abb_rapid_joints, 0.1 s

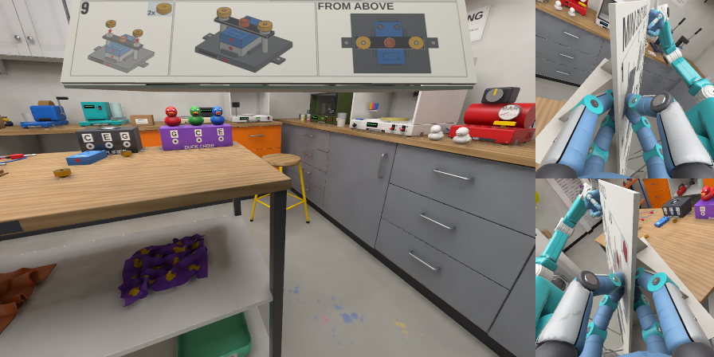R joints 69 68 -30 90 143 -62 119, 494 -190 386, 13 97 -20, 26 -23 -94, 1, tips 0 -7 121, 7 0 122, 0 8 122, -8 0 123. L joints 86 78 -61 91 -14 55 -79, 494 182 384, 11 -97 -20, -26 -23 94, 1, tips 0 7 121, 7 0 123, 0 -7 123, -8 0 123. Torso joints 418. Base. Head 0 20. Camera 169 -1 171, 94 0 -34, 0 -100 0
T_ROB_R: MoveAbsJ [68.6,67.8,-29.6,89.9,142.6,-62.4,118.9], vmax, fine, tool0;
T_ROB_R: g_MoveTo 0.8;
T_ROB_R: Set_thumb [0.0,-6.6,121.2];
T_ROB_R: Set_index [7.4,0.0,122.3];
T_ROB_R: Set_middle [0.0,7.6,122.4];
T_ROB_R: Set_ring [-8.1,0.0,122.7];
T_ROB_L: MoveAbsJ [86.2,77.8,-61.0,90.7,-13.5,55.1,-78.7], vmax, fine, tool0;
T_ROB_L: g_MoveTo 0.6;
T_ROB_L: Set_thumb [0.0,7.1,121.3];
T_ROB_L: Set_index [6.8,0.0,122.6];
T_ROB_L: Set_middle [0.0,-6.9,123.0];
T_ROB_L: Set_ring [-8.5,0.0,122.5];
Set_torso [418.2];
Set_base [0.0,0.0,0.0];
Set_head [0.0,20.1];

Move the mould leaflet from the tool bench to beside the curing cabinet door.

T_ROB_R: MoveAbsJ [68.8,67.8,-30.0,90.0,142.0,-61.8,119.3], vmax, fine, tool0;
T_ROB_R: g_MoveTo 0.0;
T_ROB_R: Set_thumb [0.0,18.4,100.2];
T_ROB_R: Set_index [-31.6,2.0,77.3];
T_ROB_R: Set_middle [0.0,-31.4,77.4];
T_ROB_R: Set_ring [31.9,2.0,76.8];
T_ROB_L: MoveAbsJ [86.4,77.7,-61.3,90.8,-13.9,54.4,-78.3], vmax, fine, tool0;
T_ROB_L: g_MoveTo 0.0;
T_ROB_L: Set_thumb [0.0,-17.9,100.3];
T_ROB_L: Set_index [-33.2,-2.0,75.6];
T_ROB_L: Set_middle [0.0,34.1,74.0];
T_ROB_L: Set_ring [31.5,-2.0,78.5];
Set_base [-19.6,1.8,-3.1];
